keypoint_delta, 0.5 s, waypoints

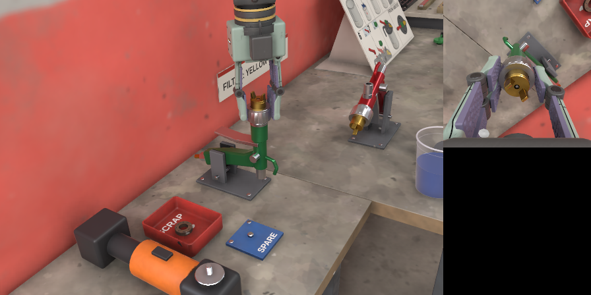R 38 321 682, 0 100 0, -99 0 -14, 40. Camera 498, -4 50 86, 100 8 0

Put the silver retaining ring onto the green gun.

R500500501470499447531499552
